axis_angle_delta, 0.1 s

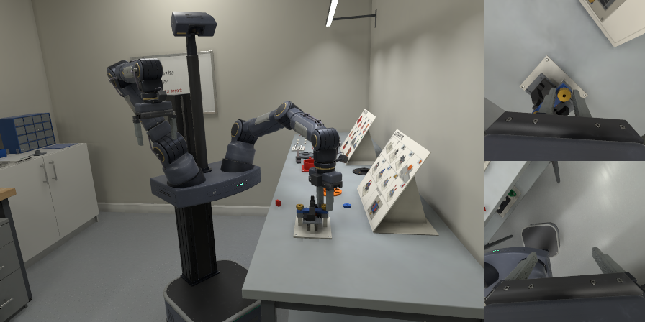R 269 -344 328, 0 0 -100, 0 -100 0, 110. L 660 36 83, 0 0 -100, 98 -20 0, 32. Base. Camera 1302 -805 511, -76 60 -25, 63 78 -6

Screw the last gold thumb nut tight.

right position: 0.0 0.0 0.0; rotation: -0.97 -0.26 -0.03 0.1
left position: 0.0 0.0 0.0; rotation: 0.24 -0.90 0.35 0.2; gripper: 2.1
base: 0.0 0.0 0.0
